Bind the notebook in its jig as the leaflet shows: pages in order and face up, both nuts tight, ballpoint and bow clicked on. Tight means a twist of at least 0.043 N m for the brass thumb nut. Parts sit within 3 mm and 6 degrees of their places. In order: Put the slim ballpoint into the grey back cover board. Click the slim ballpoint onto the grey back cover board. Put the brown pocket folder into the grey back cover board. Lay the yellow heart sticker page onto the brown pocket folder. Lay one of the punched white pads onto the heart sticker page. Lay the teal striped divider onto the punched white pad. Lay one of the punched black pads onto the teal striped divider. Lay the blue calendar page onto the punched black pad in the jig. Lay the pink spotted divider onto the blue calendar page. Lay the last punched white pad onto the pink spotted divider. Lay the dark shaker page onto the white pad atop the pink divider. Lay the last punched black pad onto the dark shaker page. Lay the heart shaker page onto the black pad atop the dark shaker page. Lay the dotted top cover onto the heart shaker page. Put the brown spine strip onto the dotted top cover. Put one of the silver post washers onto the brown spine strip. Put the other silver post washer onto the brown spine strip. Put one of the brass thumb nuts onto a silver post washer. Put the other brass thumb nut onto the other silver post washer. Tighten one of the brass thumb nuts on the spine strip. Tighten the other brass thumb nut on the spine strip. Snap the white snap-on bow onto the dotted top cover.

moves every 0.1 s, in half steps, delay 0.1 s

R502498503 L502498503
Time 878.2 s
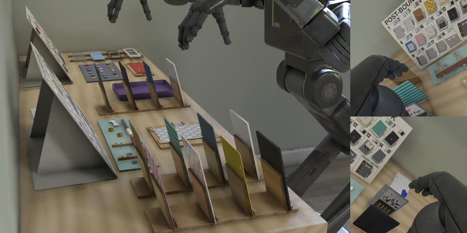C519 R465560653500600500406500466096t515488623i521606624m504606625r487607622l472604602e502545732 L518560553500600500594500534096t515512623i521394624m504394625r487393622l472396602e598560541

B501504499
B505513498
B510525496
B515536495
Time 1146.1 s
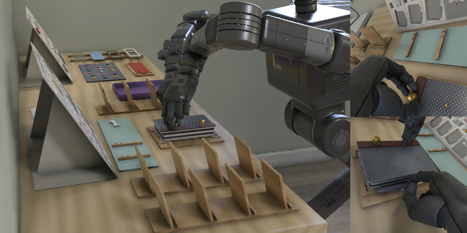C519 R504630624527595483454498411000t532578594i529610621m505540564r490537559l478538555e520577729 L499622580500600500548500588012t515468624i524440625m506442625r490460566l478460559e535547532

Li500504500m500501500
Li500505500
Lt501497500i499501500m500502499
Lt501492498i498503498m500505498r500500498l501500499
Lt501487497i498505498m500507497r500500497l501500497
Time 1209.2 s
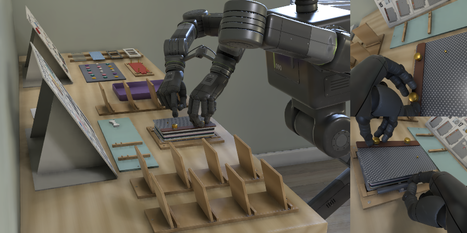C519 R504630624527595484454498411000t532578594i529612621m505540564r490537559l478538555e520576729 L518622585500600500569500572020t515471624i524436625m506438624r490460566l479461560e537546530

Lt500495500i500505500m501502501
Ri499499500 Lm500504500
Ri499499500 Lt500495500i500506500m500505500
Ri499498500 Lt500495500i500506500m500505500
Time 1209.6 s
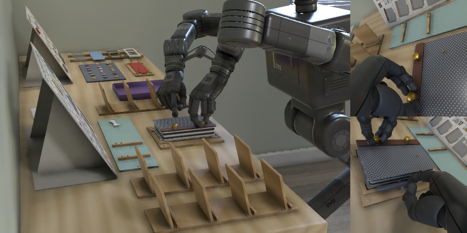C519 R504630624527595484454498411000t532578594i530613620m505540564r490537559l478538555e520576729 L518622585500600500569500572012t515467625i524441626m506440625r490460566l479461560e537545530

Ri499497501 Lt500501500i500506500m500505500
Ri499498501 Lt500499500i500503500m500501500
Lt500493498i499502499m500502499l500500499
Ri498498501 Lt501486496i499504498m500504497r500500497l500500498
Ri498497501 Lt502483494i498506497m500507496l501500497
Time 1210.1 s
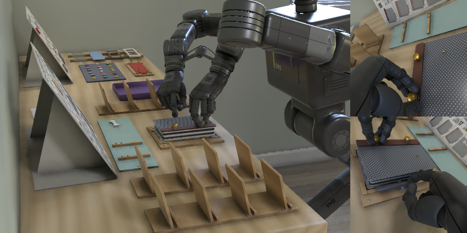C519 R504630624527595484454498411000t532578594i530613620m505540564r490537559l478538555e520576729 L518622585500600500569500572009t515467625i524443626m506442626r490460566l479461559e536545530

Ri498496502 Lt501485495i499507497r500500497
L502498499500508500500t501485495m499508497r500500497l501499497
L502498499500528500500r500500497
Ri498494502 L501498497501556502500r500500497l500500498
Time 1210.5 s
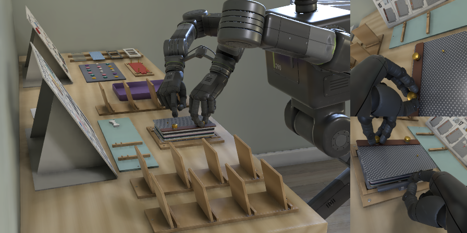C519 R504630624527595484454498411000t532578594i529613620m505540564r490537559l478538555e520576729 L518622585501600500572500569007t515465624i524444625m506442625r490460561l479461556e537545529

Ri498493503 L501498497501586502500m500507497r500500497l500500498e544488432
L501498497500606500500
Ri498493503 L501498497500616500500r500499498l500499498
Ri498493503 L501498497500616500500e581510401
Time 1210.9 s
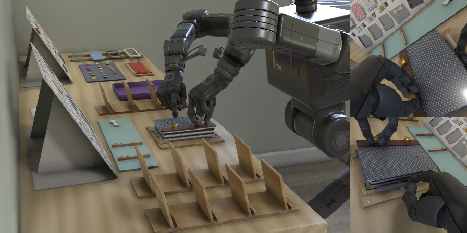C519 R504630624527595484454498411000t532578594i529612621m505540564r490537559l478538555e520576729 L518622585501600500598499518007t517465624i524445625m506443625r490460558l479460553e547545513

L501498497501612502500e580502421
Ri498493502 L502498499501604502500t499485495r499499499l500499499
Ri498493502 L502498499503586501500e548478472
L502498499503568501500
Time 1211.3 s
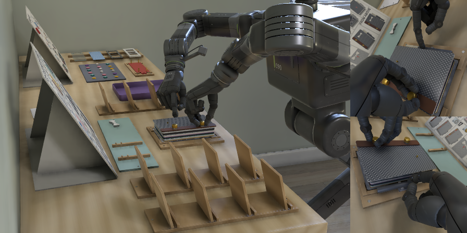C519 R504630624527595484454498411000t532578594i529611621m505540564r490537559l478538555e520576729 L518622585500600499586499448007t517465624i524444625m506443625r490459557l478459552e560543502

Ri498492502 L500498500502558499500t498486495r500499499l500499499e516460506
L499498498502556499500
L499498498501556502500e503498498
Ri498492503 L499498498501554502500e498554478
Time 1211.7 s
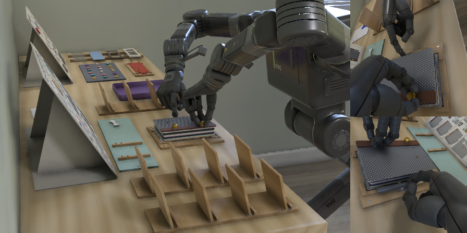C519 R504630624527595484454498411000t532578594i529611621m505540564r490537559l478538555e520576729 L518622585501600499558499419007t516465624i524444625m506443625r490458556l478458551e562538503

L500498500501554502500e494584468
Ri498491503 L499498498500554500500
Ri498491503 L500498500500564500500
L500498500500580500500
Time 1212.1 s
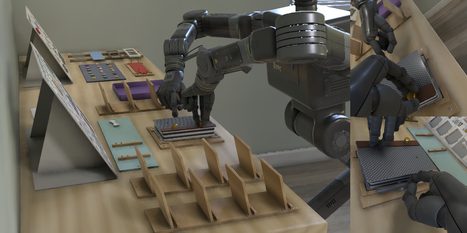C519 R504630624527595483454498411000t532578594i529610621m505540564r490537559l478538555e520577729 L518622585500600499526500403007t516465624i524444625m506443625r490458556l478458551e560552498

L500498500500594500500
L500498500500606500500e440548543
L500498500499614498500
L500498500499618498500e425522576
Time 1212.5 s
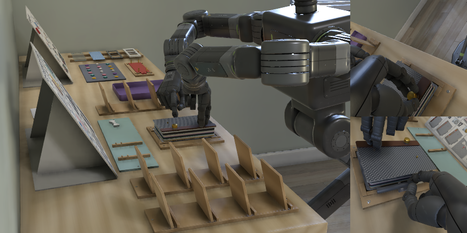C519 R504630624527595484454498411000t532578594i529610621m505540564r490537559l478538555e520576729 L518622585499600500463500407007t516465624i524444625m506442625r490458556l478458551e550562505

L501498502499618498500
L501498502500620500500e434506587
L501498502500614500500
Ri498492503 L501498502497598499500e458496572
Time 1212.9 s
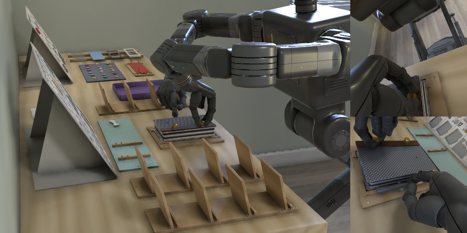C519 R504630624527595483454498411000t532578594i529610621m505540564r490537559l478538555e520576729 L518622585500600501408500461007t516465624i524444625m506442625r490458556l478458551e538564520

L503498501497576499500
L502498499497544499500
L502498499
hold
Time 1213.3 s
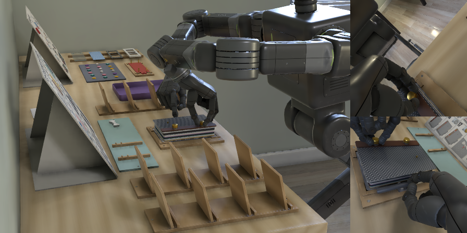C519 R504630624527595483454497411000t532578594i529610621m505540564r490537559l478538555e520576729 L518622585501600501400501504007t516465624i524444625m506442625r490458556l478458551e534564527

hold
Ri497491503 L502498499498496501500t498490497i498505499m500505498
L502498499500490500500t500497499i500501499m500502499
L502498499501474502500t500501500i500499500m500499500
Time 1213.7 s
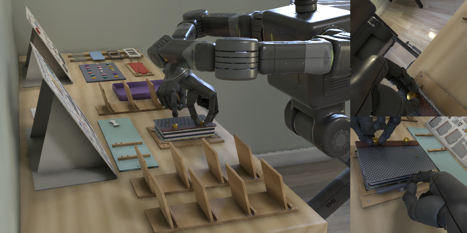C519 R504630624527595483454497411000t532578594i529610621m505540564r490537559l478538555e520576729 L518622585500600500400500503007t516465624i524444626m506442625r490458556l478458551e534564527

L502498499501456502500t500501500i500499500m500499500e515498471
L502498499500426500500t500502500i500498500m500498500
L502500499500402500500t500502500i500498500m500498500e543500430
L501500497500386500500t500505500i500493500m500495500r500501502l500501501e554496421
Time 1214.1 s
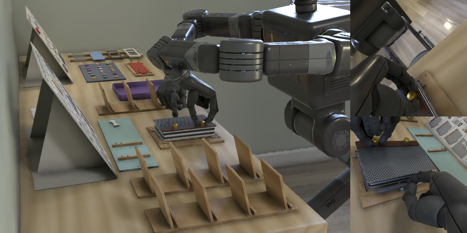C519 R504630624527595483454497411000t532578594i529610622m505540564r490537559l478538555e520576729 L518622585500600500406500467012t516467624i525441625m506439626r490458556l478458551e539564518

L502498496501382502500i500493500m500495500r500501504l500502504
L502498499501382502500t500504500i499493500m500496500l501503504e569484423
L503500498503384501500t500501500i499495500r500501506l501501505
L503498501503386501500i499497500m500500499r500501505e569460444
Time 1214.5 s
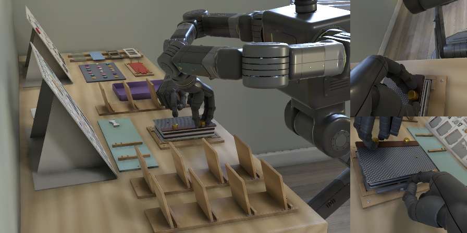C519 R504630624527595483454497411000t532578594i528609622m505540564r490537559l478538555e520576729 L518622585500600499457499410023t515472624i524434625m506434626r490459560l478461555e552561503

Ri498492502 L503498501503388501500i500501500m500501500r500501505l500500503e560434464
L503498501500406500500r500500502
L503498501500426500500i500502500r500500502l500500502e529422501
L502498499500440500500r500500501
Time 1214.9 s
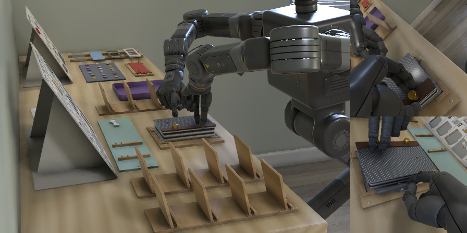C519 R504630624527595483454497411000t532578594i528610621m505540564r490537559l478538555e520576729 L518622585500600499524499403022t516472624i524434625m506435625r490460565l478461558e561548499

L503498501501442502500i500501500l501500501e510438520
L504498500500442500500e506464513
L503498501500442500500
Ri498492503 L500498500500440500500
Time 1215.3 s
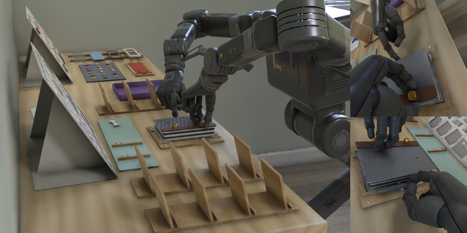C519 R504630624527595483454497411000t532578594i529610621m505540564r490537559l478538555e520576729 L518622585500600500559499419022t516472624i524435625m506435626r490460566l479461559e562540501

L500498500500438500500
L499498498500424500500
L501498497498406501500m499504498
L500500496498390501500m499506498e430506561
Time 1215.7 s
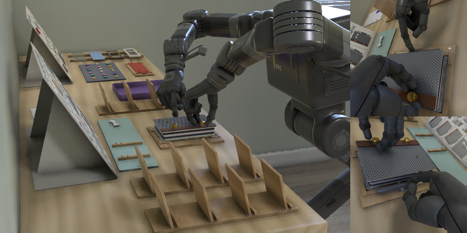C519 R504630624527595483454497411000t532578594i529610621m505540564r490537559l478538555e520576729 L518622586501600500589499454025t515472624i524435625m508430627r490460566l479461559e557544504

L498500494498382501500m498507497
L499500491498380501500t506492499i500502500m496510497r500500499e418494602
L500502486497378499500t504488497i499504499m495513496r500500497l500500498e426500607
L505502478494388499500t502486496i499506498m494515495e441504590
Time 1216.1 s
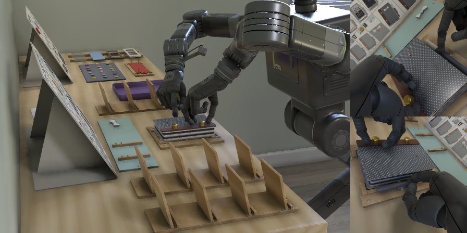C519 R504630625527595483454497411000t532578594i530611621m505540564r490537559l478538555e520576729 L517622588499600503597500525024t515470624i524436625m512426628r490460566l479461559e542544521

Ri497490503 L509502473493406497500t500504501i500498500m495508497r500500499l500500499e458508572
Ri496490503 L514502470492436495500m493509497r500500502l500500502
Lm496504499l500500502
Ri498495501 Lt499504501m499501501
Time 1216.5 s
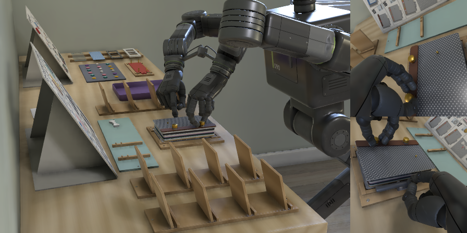C519 R504629623526595483454497411000t532578594i527605623m505540564r490537559l478538555e520576729 L518622585499600501571500571019t515470624i523436625m507436625r490460565l479461559e537545529

Ri500496501 Lm500499501
Ri500497501 L499498503499498498500t499500500
Ri500497501 L502498499t500499500
hold
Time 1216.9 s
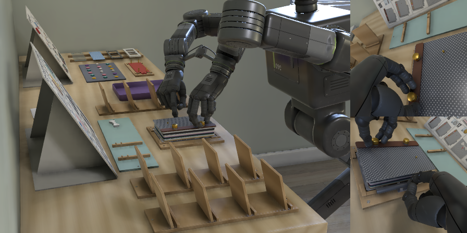C519 R504630624527595483454497411000t532578594i528607622m505540564r490537559l478538555e520576729 L518622585500600500569500572021t515472624i524435625m507435625r490460566l479461559e536546530

Ri499497501 Lt500498500m500502500
Lt500495500i500503501m500506500
Lt500495500
Ri500498501 Lt500495500i500505500m500506500
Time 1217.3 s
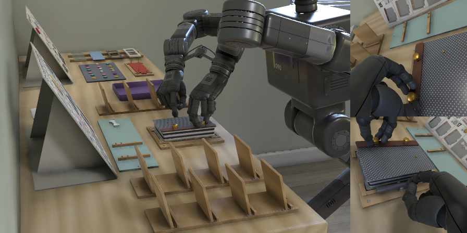C519 R504630624527595483454497411000t532578594i528608622m505540564r490537559l478538555e520576729 L518622585500600500569500572014t515468625i524437626m507440626r490460566l479461559e536546531

Lt501500500i500506500m500506500
Ri500498501 Li500506500m500501500
Ri500499501 Li500506500
Lt500499500i500507500
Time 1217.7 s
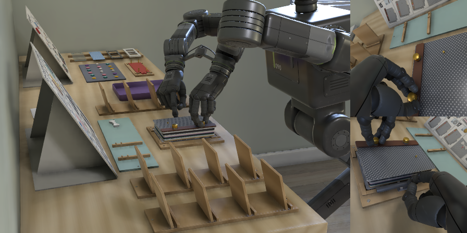C519 R504630624527595483454497411000t532578594i529608622m505540564r490537559l478538555e521576729 L518622585500600500569500572011t515468625i524443626m507441626r490460566l479461559e536545530

Ri499499500 Lt500495499i500503499m499505499
Lt501489497i499504497m499508497r500499498l500500498
Ri499500500 Lt501486495i498505496m499509496r500500497l501500497
L503500498500516500500t501485495i498505496r500500497
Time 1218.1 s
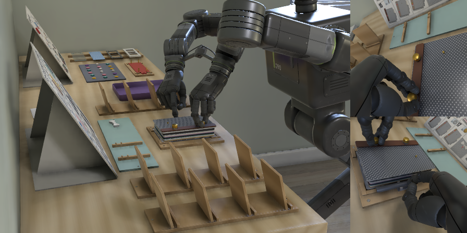C519 R504630624527595483454497411000t532578594i529608622m505540564r490537559l478538555e521576729 L518622585500600500569500572007t515466624i524446626m506443626r490460564l479461558e536545531

L502500499500540500500t501489497i499504498m500506497r500500497l501499498
Ri500500499 L502498499500564500500t500491498r500500497l501500498
Ri500500499 L502498499500580500500t499491497r500500497l500500498e539490435
Ri500501499 L502498499500590500500r500500497l500500498
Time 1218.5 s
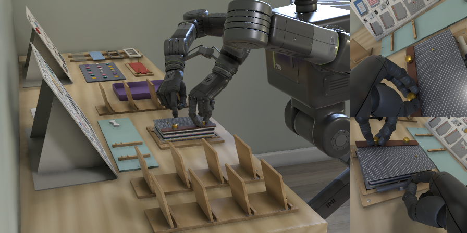C519 R504630624527595483454497411000t532578594i528609621m505540564r490537559l478538555e520576729 L518622585500600500591500542007t517466624i524445625m506443625r490460561l479460555e541545522

Ri500499500 L503500498500594500500t498489496l500500498e559500417
Ri500499501 L502500496501592502500t498488496i498506498m500507497r500499497l500499498
Ri500498501 L501500497503594501500t499486496l500499498e571506422
L501500497502594499500
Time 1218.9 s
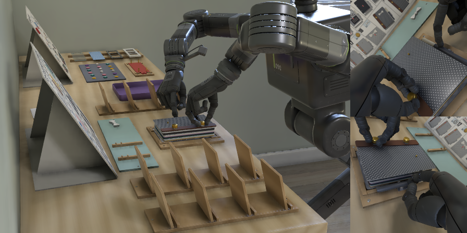C519 R504630624527595483454497411000t532578594i529609621m505540564r490537559l478538555e521576729 L518622585500600500598500481007t517466624i524445625m506443625r490459557l479459552e553545507

Ri500500501 L502500496500594500500t498486496m500507497r499499499l500499499
Ri500501500 L501500497500584500500l500499499e539476480
Ri500501500 L501500497502568499500r500499499e524456501
L501500497502558499500
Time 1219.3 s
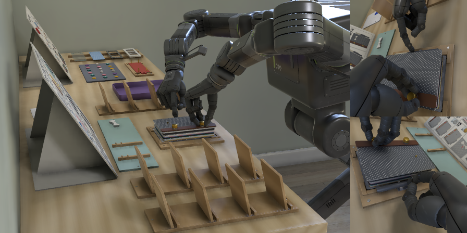C519 R504630624527595483454497411000t532578594i528609622m505540564r490537559l478538555e521576730 L518622585500600499572499431007t516466624i524445625m507443625r490458556l478458551e561541502

Ri500501500 L499498498502556499500r500498499e505482504
Ri500501500 L499498498501556502500e499536484
L499498498501552502500t498488496i499505498m499506498
Ri500502499 L501498497503536501500t498486495i499506498m499506497
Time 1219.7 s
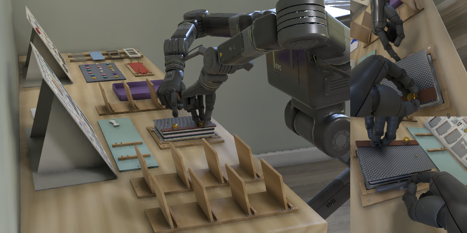C519 R504630624527595483454497411000t532578594i528609622m505540564r490537559l478538555e521576730 L518622585500600500543500410007t516467625i524445625m506444625r490457556l478458551e562544500

Lt498485495m500507497
Lt497486495
Ri501503499 Li498507497
hold
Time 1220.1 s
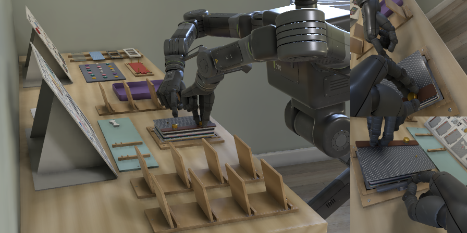C519 R504630624527595483454497411000t532578594i529609622m505540564r490537559l478538555e521576730 L518622585500600500537500407007t516467624i524445625m507444625r490457556l478458551e562547499

Lt498492498i499504499m499503499
L501498497500496500500t500499500i501500500m500501500
L501498497498484501500t500501500i500499500m500499500
L501500497498468501500t500501500i500498500m500498500
L503500498500454500500t500502500i499498500m500498500e502466515
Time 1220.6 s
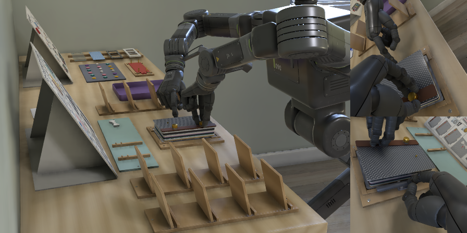C519 R504630624527595483454497411000t532578594i529609622m505540564r490537559l478538555e521576730 L518622585500600500546500411011t517469625i524443626m506443626r490457556l478458551e562543500

Ri500503499 L503500498500446500500t500502500i500498500m500497500
L503500498500442500500t499505500i500492500m500492500r500501502l500501501
L501500497500438500500t499503500i500493500m500492500r500502506l501502505
L499500498500426500500t499500500m500493500r500502504l500501504
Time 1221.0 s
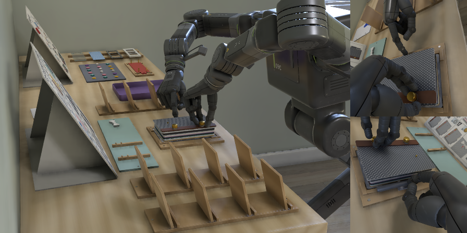C519 R504630624527595483454497411000t532578594i529610622m505540564r490537559l478538555e521576730 L518622585500600499575499434022t516473625i524436626m506436625r490458558l478459553e562542501

Ri501503499 L499498498500412500500m500495500r500503504l501502504
L500498500501402502500r500502504l501502503e439512549
L500498500501396502500m500499500l501501503
L500500500501396502500m500503500e423492587
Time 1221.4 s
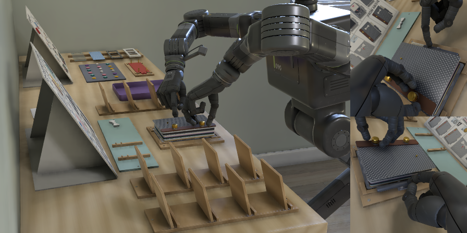C519 R504630624527595483454497411000t532578594i529609622m505540564r490537559l478538555e521576730 L518622585500600500600500491024t512472625i524435626m506431625r490461564l479462558e551545508

Ri501504498 L501500502500398500500t503499499r500500502l500500501
L502500499500406500500t508498499m500503500l500500501
L502500503500422500500t511498500i499501500r500499501e453504571
L502500499499448498500t505499500r500499501
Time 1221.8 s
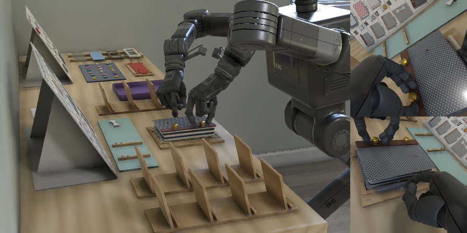C519 R504630625527595483454497411000t532578594i529610621m505540564r490537559l478538555e521576730 L518622585499600500586501551021t516471624i524435626m506435625r490461565l479461559e540545524

Lt500500501
Lt498500500l500500501
Li501499500
Lt499500500
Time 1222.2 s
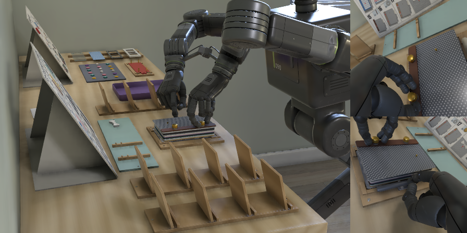C519 R504630624527595483454497411000t532578594i529610621m505540564r490537559l478538555e521576730 L518622585500600500581500559021t515471624i524435626m506435625r490460566l479461560e538545527

Lt500496500i500506500m500504500
Lm500505500
Lt500495500i500507499m500505500
Lt499500500i500507499m500505500
Lt500501500m500505500
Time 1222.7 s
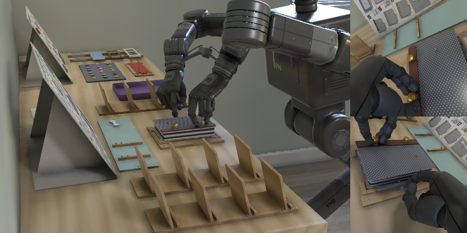C519 R504630624527595483454497411000t532578594i529610621m505540564r490537559l478538555e521576729 L518622585500600500581500559012t515468625i524442625m506440625r490460566l479461560e538545527

Li499500500m500505500
Lt501490498i499503499m500502499r500500499l500500499
Ri500504499 Lt502480494i498507497m499506496r500500497l501500497
Lt502476492i498511496m499508495
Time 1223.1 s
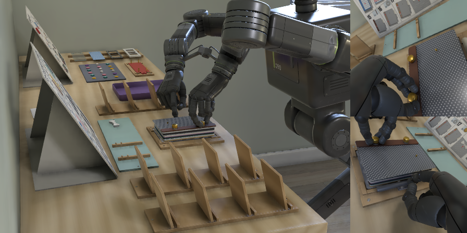C519 R504630624527595483454497411000t532578594i529610621m505540564r490537559l478538555e521576730 L518622585500600500581500559009t516467624i524443626m507443626r490460566l479461559e538545527

Lt501483494i498509497m499507496r500500497l501499497
L501498497500508500500r500500497l501500497
L501498497500530500500t501483493i498509496m500508496r500500497l500500498
L502498496500552500500r500500497l500500498
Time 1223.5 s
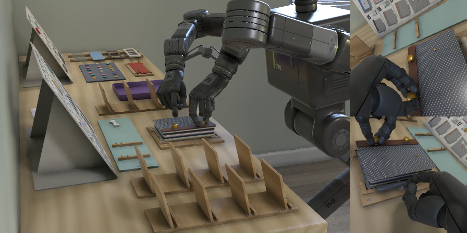C519 R504630625527595483454497411000t532578594i529610622m505540564r490537559l478538555e521576730 L518622585500600500583500556007t516465624i523444625m505443625r490460561l479461555e539545525

L502498496500568500500t501480493i498510496m500509496r500500497l500500498e538492445
L501498497500574500500t500478491i498511495m500510495l500499498
L502498499500578500500t499477491i498513495r500499498l500499498
L502498499502578499500m500508496e556508431
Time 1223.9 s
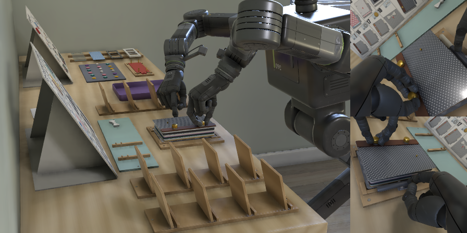C519 R504630624527595483454497411000t532578594i528610622m505540564r490537559l478538555e521576730 L518622585500600499599500514006t518465624i523444625m506445624r491460558l479460553e548545513

Ri501504498 L502500499503572501500t497479492i498511496m499507497r499499499l500499499
L502498499503560501500t495482493i498509496m499506497r499499499e545500459
L502498499501534502500t494480492i497510496m500507496l500499499
L500498500500514500500t494478490i497512495m500508495r500499499l500499499
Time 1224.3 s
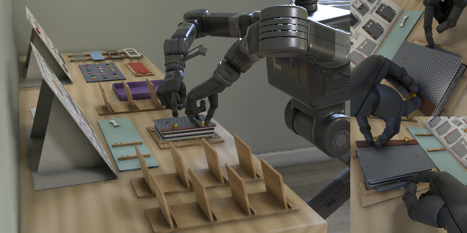C519 R504630624527595483454497411000t532578594i528610621m505540564r490537559l478538555e521576730 L518622585500600500595500470005t520464624i524444625m505444624r490459557l478459551e556545504

Lt494478491r500499499
Lr500498499
Ri501504499 Lt496482493i498510497m500507497
L501498497500496500500t497492498i499504499m500503499r500501500
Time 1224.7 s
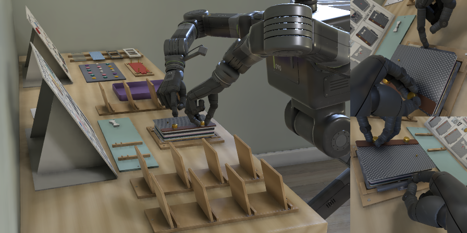C519 R504630624527595483454497411000t532578594i529610621m505540564r490537559l478538555e521576730 L518622585500600500595500468005t520464624i524445625m505444624r490457556l478458551e556545504

L501498497500492500500t500501500i500499500m500499500
L502498499500478500500
Ri501505497 L502500499500462500500t499501500i500498500m500498500
L502500499500444500500t499502500i500498500m500498500
